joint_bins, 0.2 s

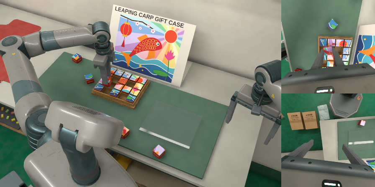R joints 104 35 -84 102 -76 101 -118, 579 -160 1051, -1 0 -100, -12 99 0, 128. L joints 80 77 -77 113 89 -94 -24, 490 482 893, -1 0 -100, 86 51 -1, 35. Torso joints 633. Base. Camera -91 -339 1921, 46 47 -75, 71 -70 -1

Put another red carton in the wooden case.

128 128 128 128 128 128 128 255 127 125 129 125 126 128 115 61 128 128 128 128
